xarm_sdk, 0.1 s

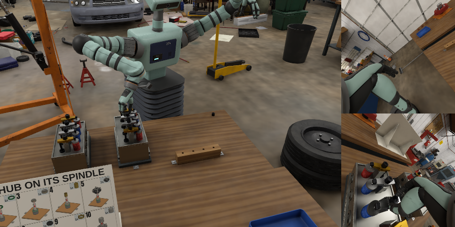R 454 -428 185, 0 0 -100, 32 -95 0, 7, tips 13 25 104, 14 53 104, 5 36 62. L 459 317 536, 0 0 -100, -100 0 0, 81, tips 13 10 103, 18 -89 104, 3 -90 105. Base. Camera 1423 -842 834, -70 48 -53, 57 82 -1
right.set_servo_cartesian([453.7, -427.6, 185.3, -180.0, -0.2, 18.4])
right.set_gripper_position(78)
right.move_thumb(13.1, 24.5, 103.6)
right.move_index(13.8, 53.0, 104.3)
right.move_middle(5.2, 36.1, 61.7)
left.set_servo_cartesian([459.1, 317.2, 535.6, -179.9, 0.0, -90.1])
left.set_gripper_position(850)
left.move_thumb(12.7, 10.3, 103.3)
left.move_index(17.8, -89.0, 104.3)
left.move_middle(3.5, -89.5, 105.2)
base.move(0.0, 0.0, 0.0)

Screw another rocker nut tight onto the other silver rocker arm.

right.set_servo_cartesian([452.7, -427.7, 185.7, -179.9, -0.2, 32.5])
right.set_gripper_position(109)
right.move_thumb(12.6, 21.5, 105.0)
right.move_index(12.3, 57.6, 105.7)
right.move_middle(5.5, 36.1, 62.7)
left.set_servo_cartesian([457.8, 316.3, 536.3, -179.8, 0.0, -90.1])
base.move(-0.1, 0.0, 0.0)
